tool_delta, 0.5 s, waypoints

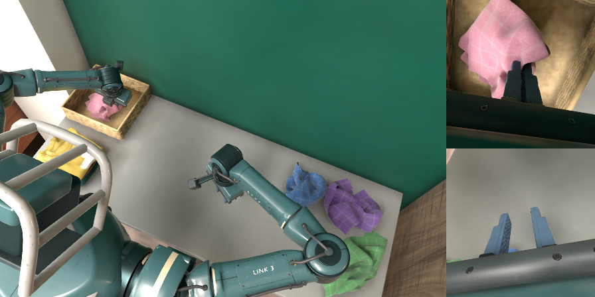R 45 972 388, 0 100 0, -55 0 84, 30. L -331 1071 771, -16 95 29, 90 25 -35, 3. Base. Camera 1911, 4 88 48, 100 -5 0

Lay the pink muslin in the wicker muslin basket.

R500500500 L496520514494497500502
